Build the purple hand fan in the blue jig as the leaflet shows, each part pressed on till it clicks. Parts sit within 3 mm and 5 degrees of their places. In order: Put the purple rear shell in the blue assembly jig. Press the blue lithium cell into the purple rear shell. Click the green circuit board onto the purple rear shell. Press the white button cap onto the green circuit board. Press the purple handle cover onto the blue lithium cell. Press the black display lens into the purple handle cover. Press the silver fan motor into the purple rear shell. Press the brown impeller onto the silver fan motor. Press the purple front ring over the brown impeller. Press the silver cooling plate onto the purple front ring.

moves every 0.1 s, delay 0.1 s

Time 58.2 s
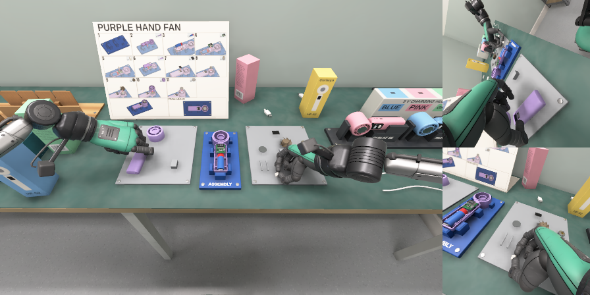C548 R540611326460591492497507600000t518535606i519556609m507544568r490542560l479541554e622536255 L440606339507592539400504508028t516483607i516423607m506457574r490460566l479461559e382563248 E500539

Rt500495501i499507500m500500503r500500502l500500502
Rt500497500m500499504r500498503l500498503
Rm500499505r500498503l500499504
Ri500501499r500499503
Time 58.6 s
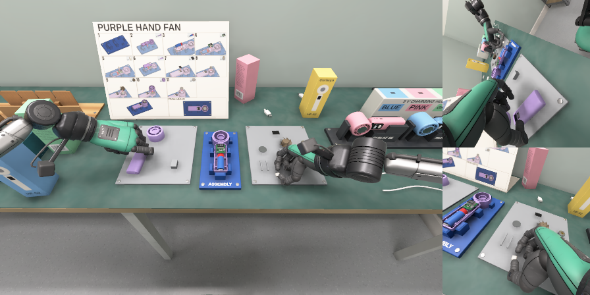C548 R540611326460591492497507600007t517531607i518563608m507543571r490540562l478539557e622536255 L440606339507592539400504508028t516483607i516423607m506456574r490460566l479461559e382563248 E500539

hold
Rm499500501r500500502l501500501
Rr500500502
hold
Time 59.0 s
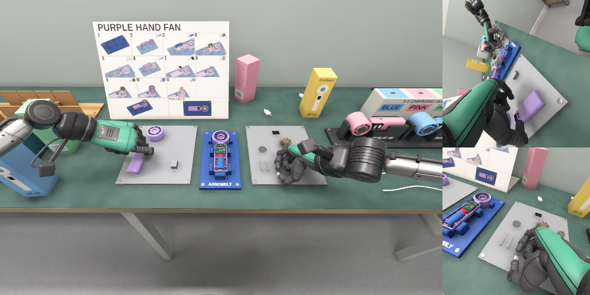C548 R540611326460591492497507600007t517531606i518563608m506543574r490540565l479539559e622536255 L440606339507592539400504508028t516483607i516423607m506457574r490460566l479461559e382563248 E500539

hold
hold
hold
hold
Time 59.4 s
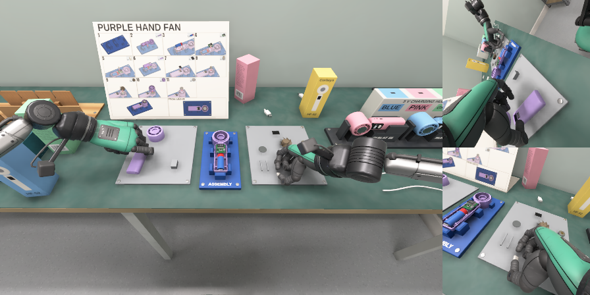C548 R540611326460591492497507600007t517531606i518563608m506543574r490540566l479539559e622536255 L440606339507592539400504508028t516483607i516423607m506457574r490460566l479461559e382563248 E500539

hold
hold
hold
hold
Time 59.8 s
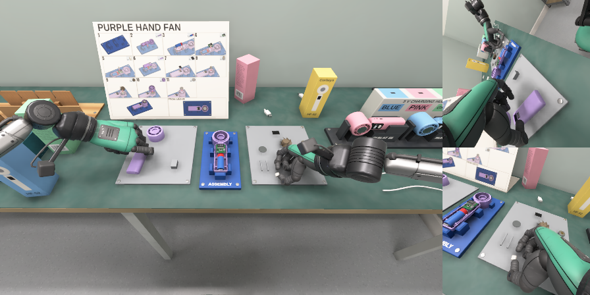C548 R540611326460591492497507600007t517531606i518563608m506543574r490540566l479539559e622536255 L440606339507592539400504508028t516483607i516423607m506457574r490460566l479461559e382563248 E500539

hold
hold
hold
hold
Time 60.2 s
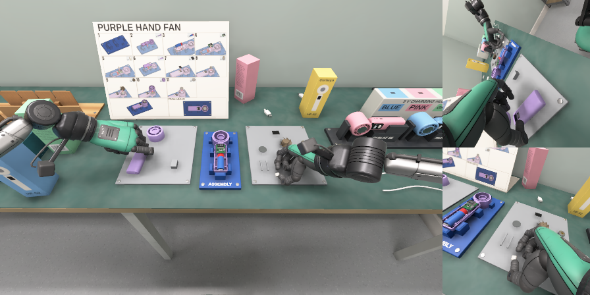C548 R540611326460591492497507600007t517531606i518563608m506543574r490540566l479539559e622536255 L440606339507592539400504508028t516483607i516423607m506457574r490460566l479461559e382563248 E500539

hold
hold
hold
hold
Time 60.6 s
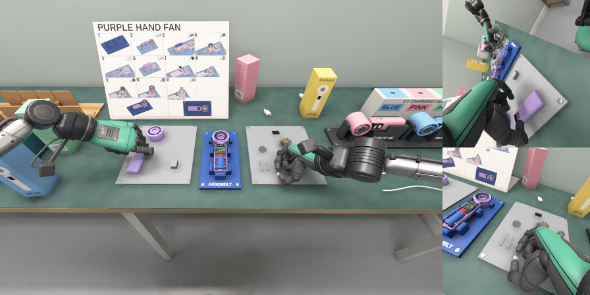C548 R540611326460591492497507600007t517531606i518563608m506543574r490540566l479539559e622536255 L440606339507592539400504508028t516483607i516423607m506457574r490460566l479461559e382563248 E500539

hold
hold
hold
hold
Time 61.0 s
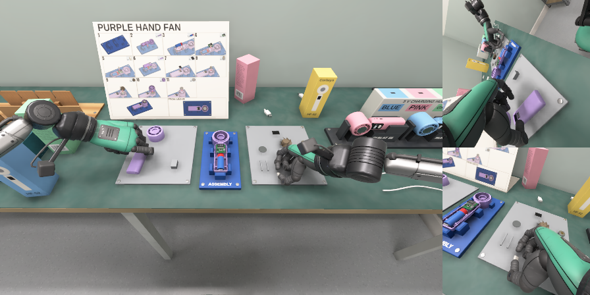C548 R540611326460591492497507600007t517531606i518563608m506543574r490540566l479539559e622536255 L440606339507592539400504508028t516483607i516423607m506456574r490460566l479461559e382563248 E500539

hold
hold
hold
hold
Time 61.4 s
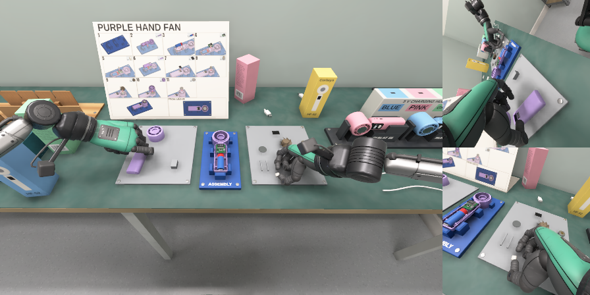C548 R540611326460591492497507600007t517531606i518563608m506543574r490540566l479539559e622536255 L440606339507592539400504508028t516483607i516423607m506457574r490460566l479461559e382563248 E500539

hold
hold
hold
hold
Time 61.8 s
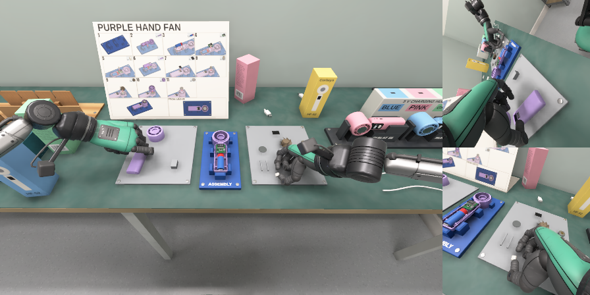C548 R540611326460591492497507600007t517531606i518563608m506543574r490540566l479539559e622536255 L440606339507592539400504508028t516483607i516423607m506456574r490460566l479461559e382563248 E500539

hold
hold
hold
hold
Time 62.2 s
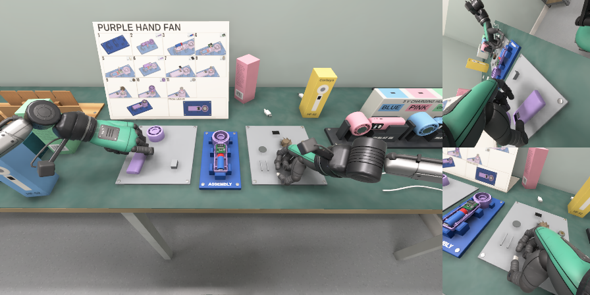C548 R540611326460591492497507600007t517531606i518563608m506543574r490540566l479539559e622536255 L440606339507592539400504508028t516483607i516423607m506456574r490460566l479461559e382563248 E500539

hold
R500495500500499499500t500498500i499502500
R500491500501496497500t500497500
R500492500502489491500i499502500
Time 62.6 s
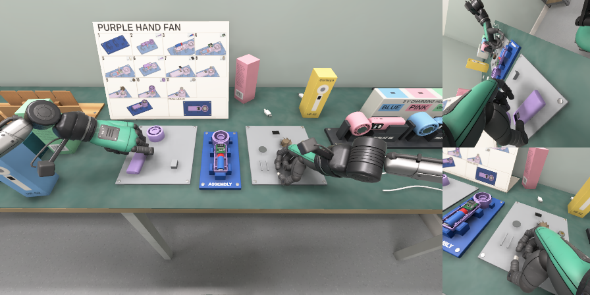C548 R540610326461592492496507600009t517530606i518564608m506543574r490540566l479539559e622535254 L440606339507592539400504508028t516483607i516423607m506456574r490460566l479461559e382563248 E500539

R499496500503483486500
R499498500504479483500
R499498500506477482500
R499499499508476482500
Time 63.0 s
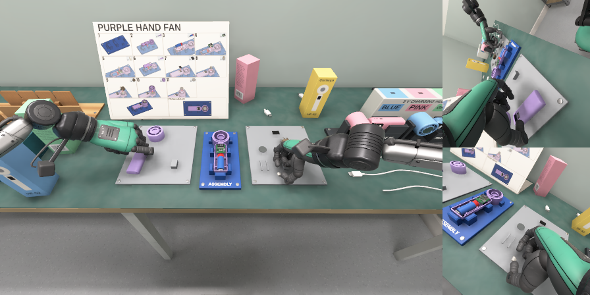C548 R540608326483598489472506596011t518528606i517566608m506543574r490540566l479539559e620533259 L440606339507592539400504508028t516483607i516423607m506457574r490460566l479461559e382563248 E500539

R498499499510476483500e495491510
R499499499511476484500
R499499499512476485500
R499501498514476486500
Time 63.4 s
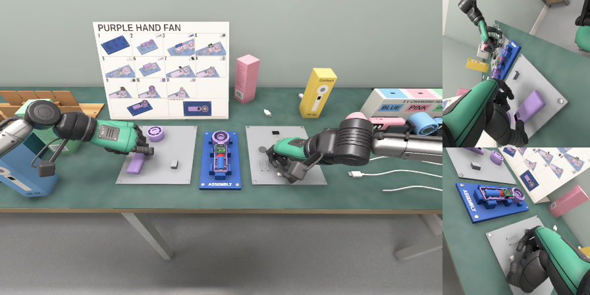C548 R541608326510599503441504580011t518528606i517566608m506543574r490540566l479539559e618531263 L440607339507592539400504508028t516483607i516423607m506457574r490460566l479461559e382563248 E500539

R498500498515476487500
R499500498516476489500
R499500498517476490500
R500500498518476492500
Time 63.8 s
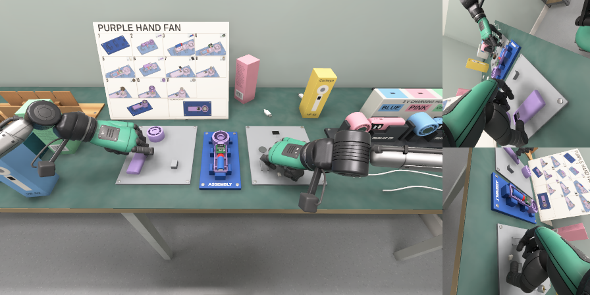C548 R541608327523592531416502555011t518528606i517566608m506543574r490540566l479539559e620532260 L440607339507592539400504508028t516483607i516423607m506457574r490460566l479461559e382563248 E500539

R500500498518476494500
R500500497519477495500
R499500497520477497500
R500500498519477499500
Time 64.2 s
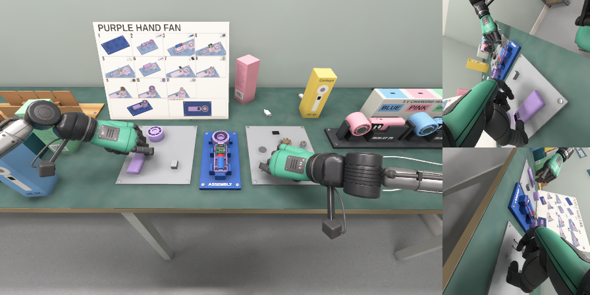C548 R540607327515577562402501522011t518528606i517566608m506543574r490540566l479539559e623535252 L440607339507592539400504508028t516483607i516423607m506457574r490460566l479461559e382563248 E500539

R500500499517479500500
R500500498514484500500
R500501498509489501500
R500500499504494501500
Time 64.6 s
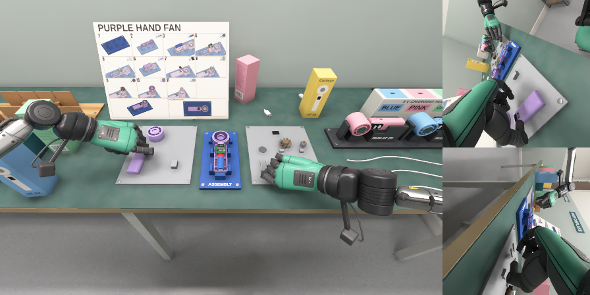C548 R539607327495560580400500494011t518528606i517566608m506543574r490540566l479539559e625538246 L440607339507592539400504508028t516483607i516423607m506456574r490460566l479461559e382563248 E500539

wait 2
R500500500
hold
R501500500t500502500i500498500
R502504501501500500500t500502499i500498499r500500499
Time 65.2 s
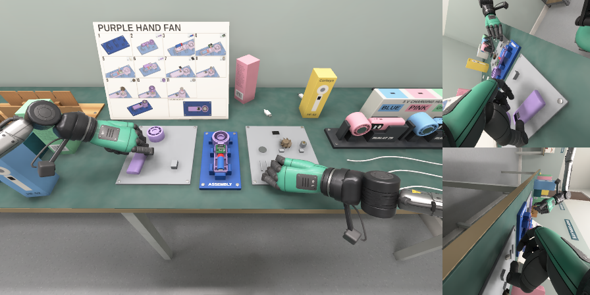C548 R539607327492559581400499491011t518528606i517566608m506543574r490540566l479539559e625538245 L440607339507592539400504508028t516483607i516423607m506457574r490460566l479461559e382563248 E500539

R504508502t500502500i500498500r500501500
R503509501501500501500t500501499i500498499
R501507500t500503499i500497499m501500497r500500497l500500498
Rt500499500i500499500m500501501r500499500l500499500
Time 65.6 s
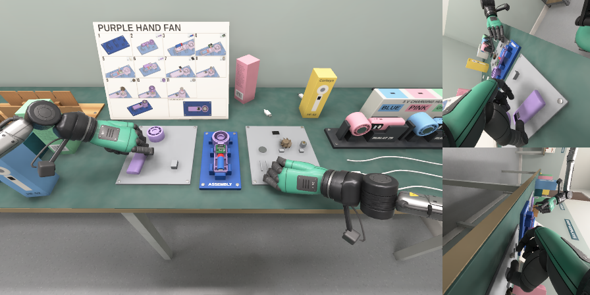C548 R540610327491558581400499490008t518531606i518564607m506543573r490541566l479539559e625542244 L440607339507592539400504508028t516483607i516423607m506456574r490460566l479461559e382563248 E500539

Rt500499501i500500501r500500501l500500501
Ri500501501
R500500500t500504500i501495500
Rt500505500
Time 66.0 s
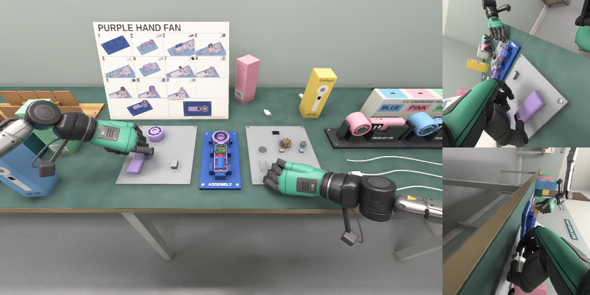C548 R540611327491557581400499491008t518530606i518563608m506544574r490540566l479539560e625542244 L440607339507592539400504508028t516483607i516423607m506456574r490460566l479461559e382563248 E500539

Ri500495500
Ri500495500
Rt500501500i500495500
Rt500502500i501495500
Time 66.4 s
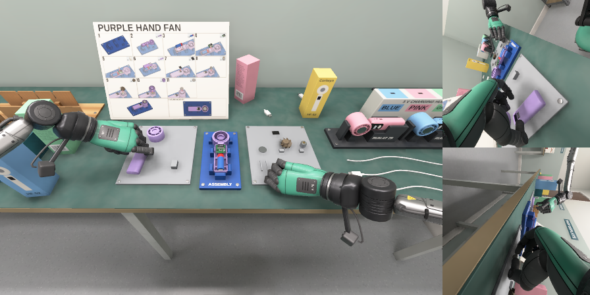C548 R540611327491557581400499491000t518535606i518557608m506544574r490540566l479539560e625542244 L440607339507592539400504508028t516483607i516423607m506456574r490460566l479461559e382563248 E500539

Rt500499499i500499499
Rt500502498i500497498m500500498r500500498l500500498
Rm500500497r500500497
Rt501504498i501496498m500500497r500500497l501500497
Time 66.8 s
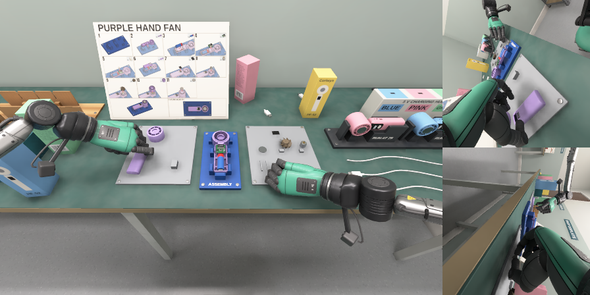C548 R540611327491557581400499491000t517535606i519555608m506544573r490540565l479539559e625542244 L440607339507592539400504508028t516483607i516423607m506456574r490460566l479461559e382563248 E500539

Rt501503500m500500497r500500497
Rt500502500i500498499m500500497r500500497l501500498
Rm500500497l500500498
R500498500r500501498l500501498
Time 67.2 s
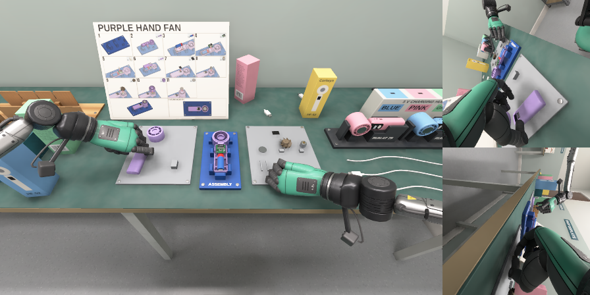C548 R540611327491557581400499491000t518535606i519554607m506544569r490540561l479539556e625542244 L440607339507592539400504508028t516483607i516423607m506456574r490460566l479461559e382563248 E500539

R500494500499501500500
R499492500497504500500
R499494501493508500500
R499497501488512500500e498485514
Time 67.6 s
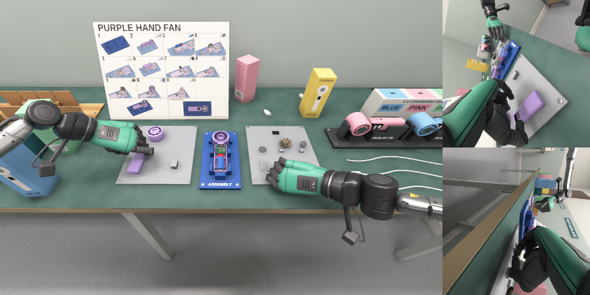C548 R540609327495560580400498495000t518536606i519554607m506544568r490541560l479540554e625539246 L440607339507592539400504508028t516483607i516423607m506456574r490460566l479461559e382563248 E500539

R500498501485516501500
R500498500483519502500
R501499500482520503500
R500498500482520505500
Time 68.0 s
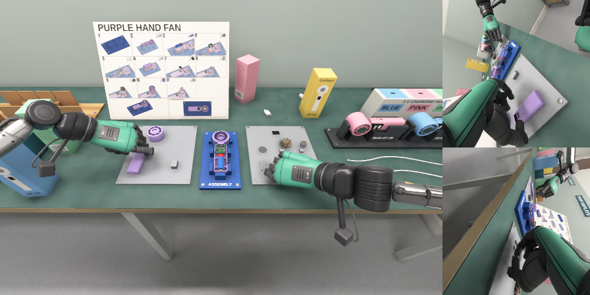C548 R541609327511576564402497520000t518536606i519554607m506544568r490541560l479540554e623534252 L440607339507592539400504508028t516483607i516423607m506456574r490460566l479461559e382563248 E500539

R500498500482520506500
R500499501483519507500
R500499501484519509500e495495510
R500499501485520510500
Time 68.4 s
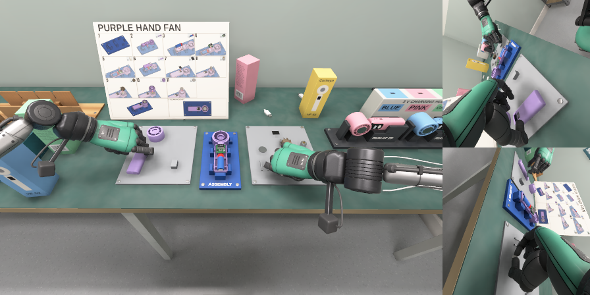C548 R541609326517591537413497548000t518536606i519554607m506544568r490541560l479540554e621532257 L440607339507592539400504508028t516483607i516423607m506456574r490460566l479461559e382563248 E500539

R500499501486520511500
R500500501487520512500
R500500501488520513500
R500500500489520514500
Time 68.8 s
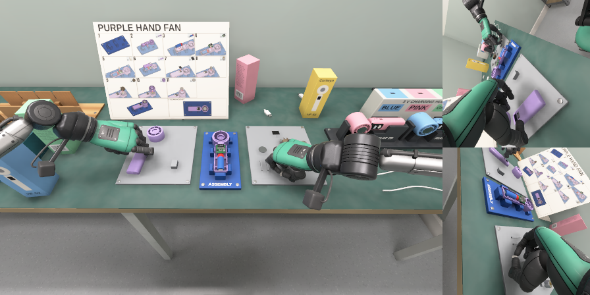C548 R541609326508599514432495573000t518536606i519554607m506544568r490541560l479540554e621532258 L440607339507592539400504508028t516483607i516423607m506457574r490460566l479461559e382563248 E500539

R500501500490519515500
R500501500491519516500
R500500500492520517500
R500500500493520517500
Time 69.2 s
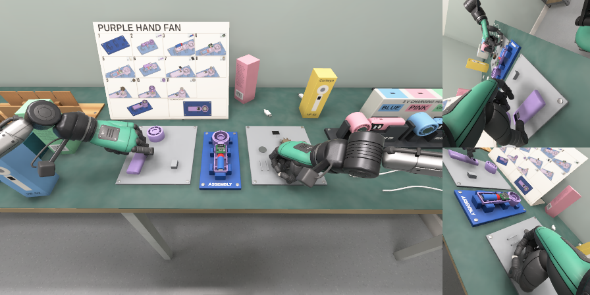C548 R540609325486599500458494590000t518536606i519554607m506544568r490541560l479540554e622535255 L440607339507592539400504508028t516483607i516423607m506456574r490460566l479461559e382563248 E500539

R499500499495519517500e504504490
R499500499497519517500
R499500499498519517500
R499501499498516514500
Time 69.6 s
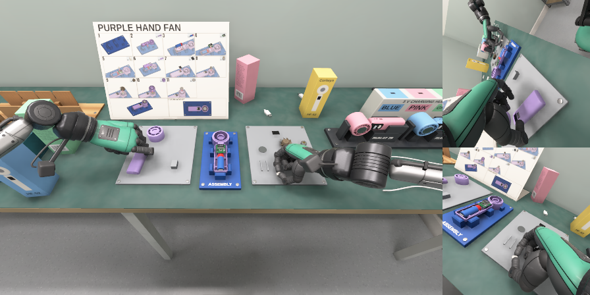C548 R539609325462592501487493599000t518536606i519554607m506544568r490541560l479540554e624537250 L440607339507592539400504508028t516483607i516423607m506456574r490460566l479461559e382563248 E500539

R498501500499511511500
R498501500500507507500
R499500500
hold
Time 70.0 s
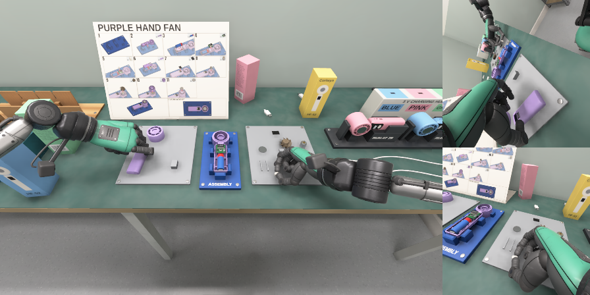C548 R538610325450586507503493600000t518536606i519554607m506544568r490541560l479540554e624539249 L440607339507592539400504508028t516483607i516423607m506457574r490460566l479461559e382563248 E500539

Rt500503498i500498500
hold
R500501500
R500502500499500501500
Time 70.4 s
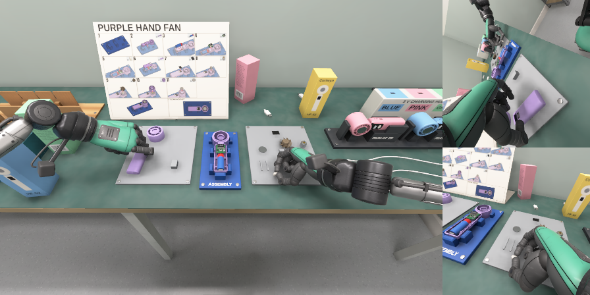C548 R538610325450586507503493600000t517537605i519553608m506544568r490541560l479540554e624539249 L440607339507592539400504508028t516483607i516423607m506457574r490460566l479461559e382563248 E500539

R501503500498500503500t500502500i500498499
R501503500497500503500
R501504500498500502500
R499504500499500501500
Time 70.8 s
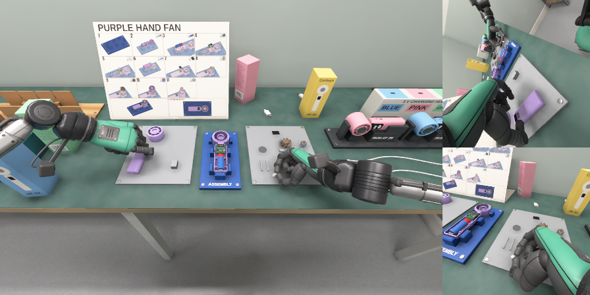C548 R538611325447585505503496600000t517537606i519554608m506544568r490541560l479540554e624540249 L440607339507592539400504508028t516483607i516423607m506457574r490460566l479461559e382563248 E500539

R500504500t500501499
Rt500500499i500499500
Rt500499500i500501500
R500502499499500501500t500498500i500502500
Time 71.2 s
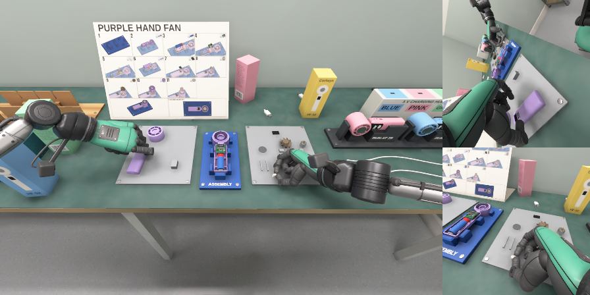C548 R538612325447584505503496600000t517537605i519553608m506544568r490541560l479540554e624540249 L440607339507592539400504508028t516483607i516423607m506456574r490460566l479461559e382563248 E500539

Rt500497500i500503500
Rt500496500i499504500
Rt500496501i499507500m500500502r500500502l500500502
Rt500498501r500500504l500499504
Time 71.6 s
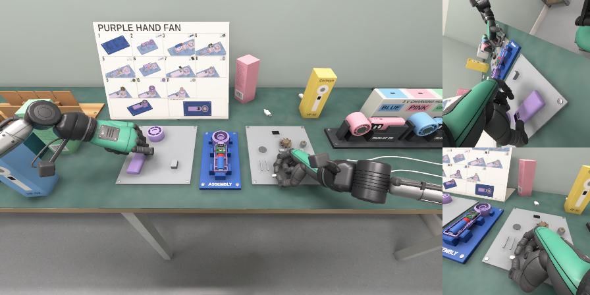C548 R538612325446584505503497600002t517533605i518557608m506544568r490541560l479540554e624540249 L440607339507592539400504508028t516483607i516423607m506456574r490460566l479461559e382563248 E500539

Rm500500502r500500505l500499504
Rm500500502r500501506
R500503501m500500502r500500505
Rm500500502r499500505l500500501
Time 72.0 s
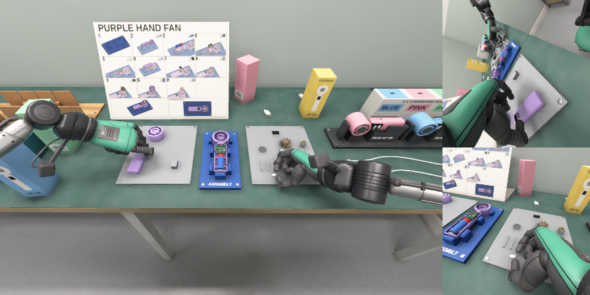C548 R538611325446584505503497600006t517532606i518562608m506544571r490540565l479539559e624540249 L440606339507592539400504508028t516483607i516423607m506456574r490460566l479461559e382563248 E500539

Rm500500502
Rm500500502
Rm500500502r500501502
hold
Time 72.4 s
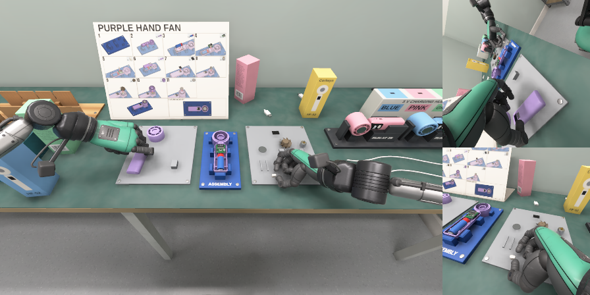C548 R538612325446584505504496600006t517532606i518562608m506543573r489539568l478539559e624540249 L440606339507592539400504508028t516483607i516423607m506456574r490460566l479461559e382563248 E500539

hold
Rr501501501
Rr501501500
hold
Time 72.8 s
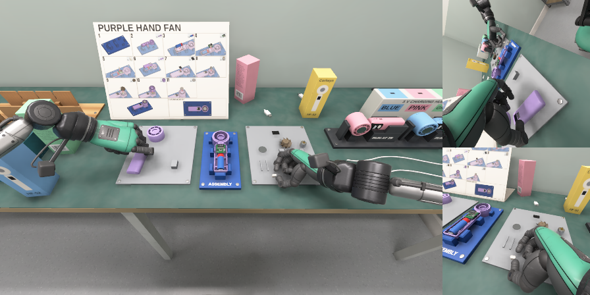C548 R538611325446584505503496600006t517532606i518562608m506543574r490540568l478539559e624540249 L440606339507592539400504508028t516483607i516423607m506457574r490460566l479461559e382563248 E500539

Rr500501499
hold
Rr500501499
hold
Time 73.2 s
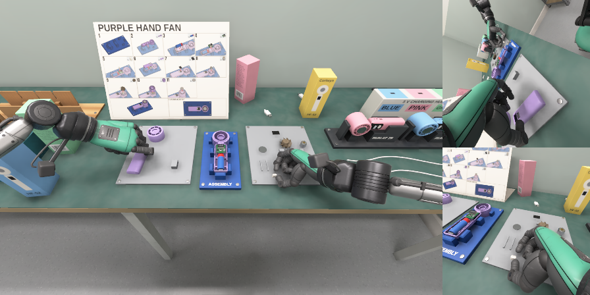C548 R538611325447584505503496600006t517532606i518562608m506543574r490540567l478539559e624540249 L440606339507592539400504508028t516483607i516423607m506457574r490460566l479461559e382563248 E500539

hold
hold
hold
hold
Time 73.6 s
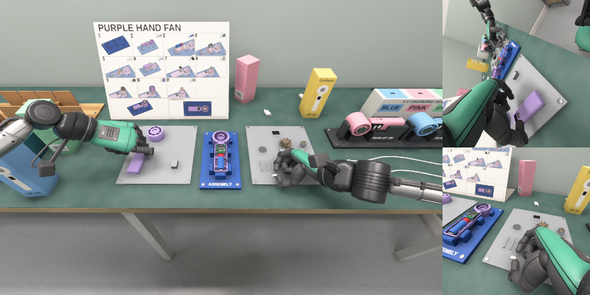C548 R538611325447584505503496600006t517532606i518562608m506543574r490541566l478539559e624540249 L440606339507592539400504508028t516483607i516423607m506457574r490460566l479461559e382563248 E500539

hold
Rr500499500
hold
hold
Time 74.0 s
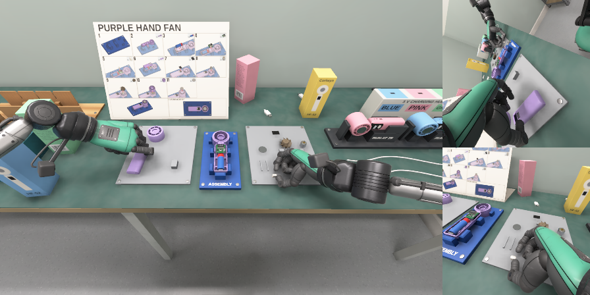C548 R538611325447584505503496600006t517532606i518562608m506543574r490541566l478539559e624540249 L440606339507592539400504508028t516483607i516423607m506457574r490460566l479461559e382563248 E500539

hold
hold
hold
hold
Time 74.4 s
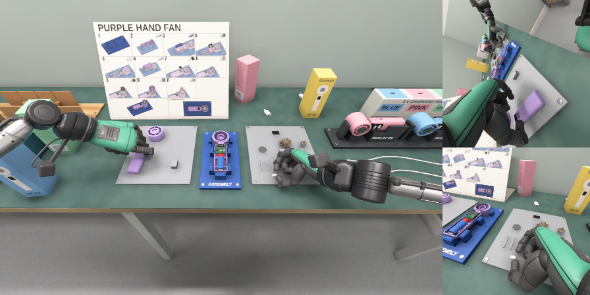C548 R538611325447584505503496600006t517532606i518562608m506543574r490540566l478539559e624540249 L440606339507592539400504508028t516483607i516423607m506457574r490460566l479461559e382563248 E500539

Rr500500499
hold
hold
hold
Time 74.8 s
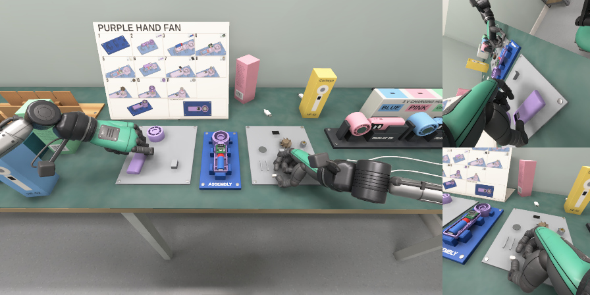C548 R538611325447584505503496600006t517532606i518562608m506543574r490540566l478539559e624540249 L440606339507592539400504508028t516483607i516423607m506457574r490460566l479461559e382563248 E500539

hold
hold
hold
hold
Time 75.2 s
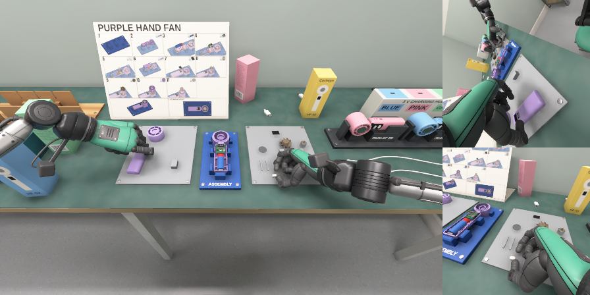C548 R538611325447584505503496600006t517532606i518562608m506543574r490540566l478539559e624540249 L440606339507592539400504508028t516483607i516423607m506457574r490460566l479461559e382563248 E500539

hold
hold
hold
Rr500501500
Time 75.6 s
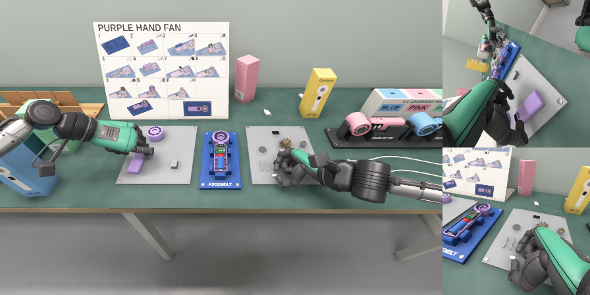C548 R538611325447584505503496600006t517532606i518562608m506543574r490540566l478539559e624540249 L440606339507592539400504508028t516483607i516423607m506457574r490460566l479461559e382563248 E500539

hold
hold
hold
hold
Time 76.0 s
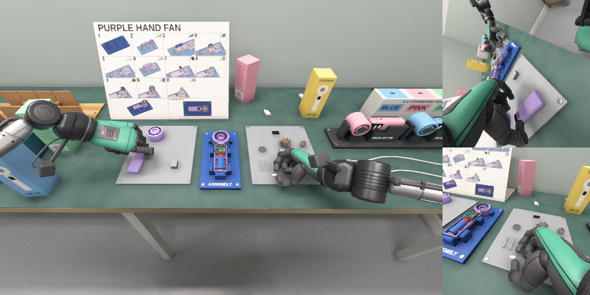C548 R538611325447584505503496600006t517532606i518562608m506543574r490541566l478539559e624540249 L440606339507592539400504508028t516483607i516423607m506457574r490460566l479461559e382563248 E500539

hold
Rr501500500
hold
Rr500499500
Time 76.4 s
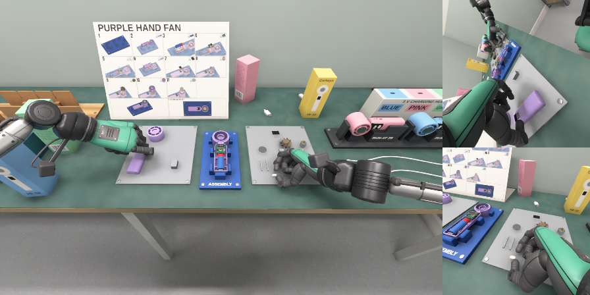C548 R538611325446584505503496600006t517532606i518562608m506543574r490541566l478539559e624540249 L440606339507592539400504508028t516483607i516423607m506457574r490460566l479461559e382563248 E500539

hold
hold
hold
hold
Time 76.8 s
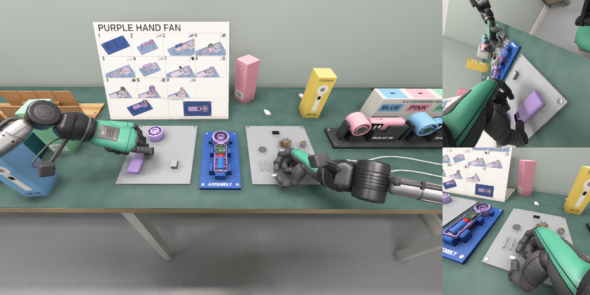C548 R538611325447584505503496600006t517532606i518562608m506543574r490540566l478539559e624540249 L440606339507592539400504508028t516483607i516423607m506457574r490460566l479461559e382563248 E500539

hold
hold
hold
hold
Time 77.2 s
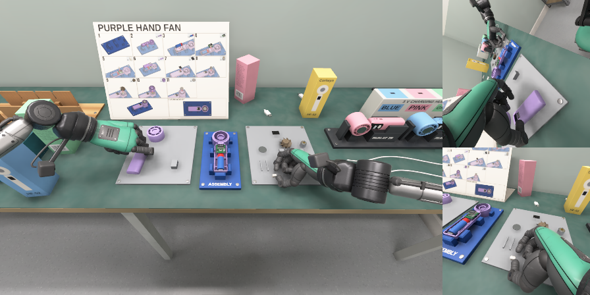C548 R538611325447584505503496600006t517532606i518562608m506543574r490540566l478539559e624540249 L440606339507592539400504508028t516483607i516423607m506457574r490460566l479461559e382563248 E500539

hold
hold
hold
Rr501501500
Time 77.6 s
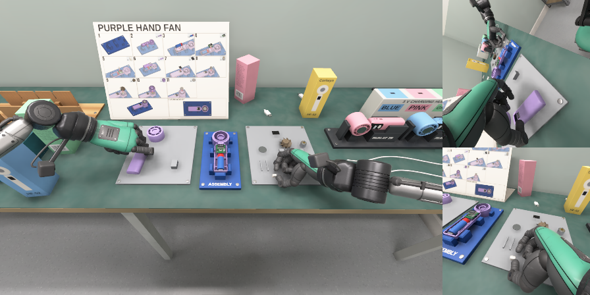C548 R538611325447584505503496600006t517532606i518562608m506543574r490540566l478539559e624540249 L440606339507592539400504508028t516483607i516423607m506456574r490460566l479461559e382563248 E500539

hold
hold
hold
hold
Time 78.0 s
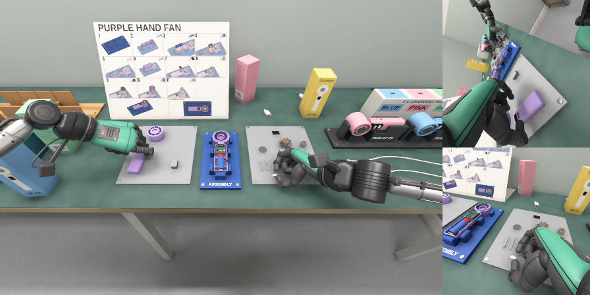C548 R538611325447584505503496600006t517532606i518562608m506543574r491541566l478539559e624540249 L440606339507592539400504508028t516483607i516423607m506456574r490460566l479461559e382563248 E500539

hold
R500500499499500498500
R500497499500500495500r500499500
R498495499501499489500
